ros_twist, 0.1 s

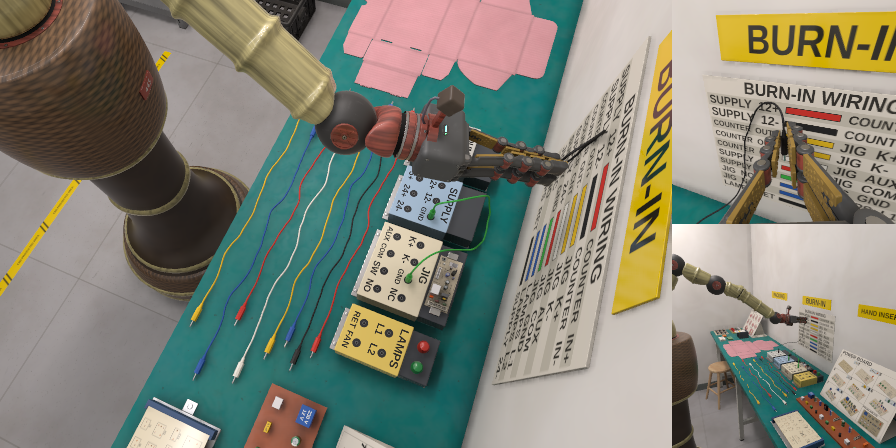R 936 -254 362, 98 -4 -18, -2 -99 11, 10. Base. Camera 711 -588 895, -8 38 -92, 99 11 -5

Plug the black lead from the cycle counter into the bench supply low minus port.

twist: {linear: {x: 0.023, y: 0.011, z: -0.249}, angular: {x: 0.19, y: -0.25, z: 0.03}}
gripper: {position: 0.000}
cmd_vel: {linear: {x: 0.000, y: 0.000}, angular: {z: 0.00}}
